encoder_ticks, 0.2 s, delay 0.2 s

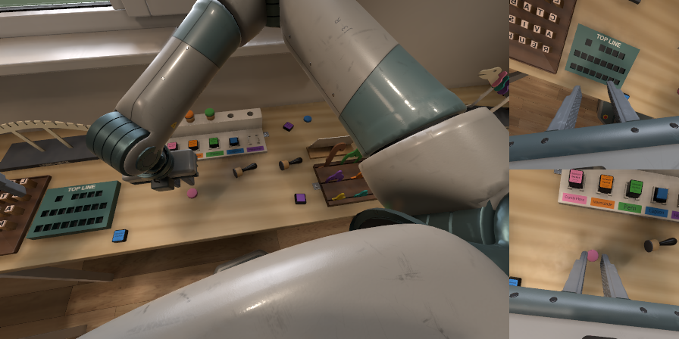R joints 104 -1 -104 125 -98 82 -41, 415 66 89, 29 -6 -96, -21 -98 0, 26. L joints 131 72 -122 126 -76 89 -112, 444 401 186, 0 -1 -100, 30 -95 1, 50. Torso joints 598. Base. Camera 119 -22 548, 49 -19 -85, -35 -94 0
3235,2039,860,3475,928,2986,1576,26,3539,2870,659,3481,1180,3059,771,50,598,0,0,2048

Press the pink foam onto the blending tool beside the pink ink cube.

3216,2039,841,3467,904,2981,1574,50,3539,2870,659,3481,1180,3058,771,50,598,0,0,2048
